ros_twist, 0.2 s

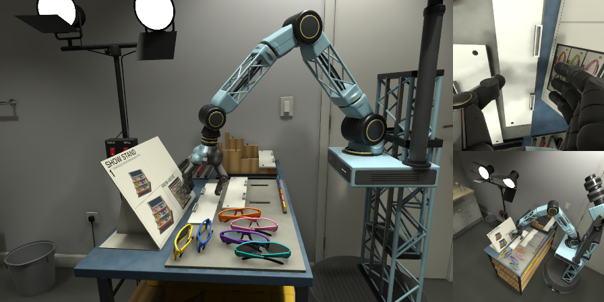R 723 242 79, 16 -4 -99, 99 -1 16, 84, tips 0 -55 176, 30 53 178, 0 53 178, -30 53 178. Base. Camera 527 1260 452, 10 -97 -22, -100 -9 -3

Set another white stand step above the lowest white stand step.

twist: {linear: {x: -0.001, y: 0.004, z: -0.006}, angular: {x: 0.00, y: 0.00, z: 0.00}}
gripper: {position: 0.085}
thumb: {thumb_x: 0.000, thumb_y: 0.000, thumb_z: 0.000}
index: {index_x: 0.000, index_y: 0.000, index_z: 0.000}
middle: {middle_x: 0.000, middle_y: 0.000, middle_z: 0.000}
ring: {ring_x: 0.000, ring_y: 0.000, ring_z: 0.000}
cmd_vel: {linear: {x: 0.000, y: 0.000}, angular: {z: 0.00}}
